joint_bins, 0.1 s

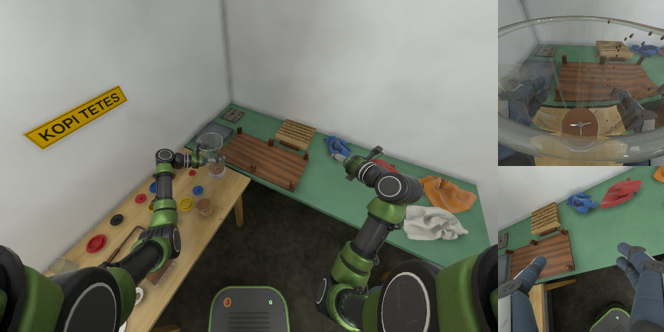R joints 29 3 139 43 -86 109, 528 -364 364, 63 -25 -73, -59 -77 -25, 105, tips 0 -62 146, 12 61 146, -12 61 146. L joints 14 25 71 71 -92 19, 736 179 215, 77 -50 -40, -56 -83 -4, 108, tips 0 66 146, 12 -59 146, -12 -58 147. Torso joints 676. Base. Head 0 52. Camera 112 0 895, 62 0 -79, 0 -100 0

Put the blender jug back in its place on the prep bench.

128 128 128 128 128 128 214 128 128 128 128 128 128 128 128 128 128 129 120 128 131 121 188 128 128 128 128 128 128 128 128 128 128 128 128 128 128 128
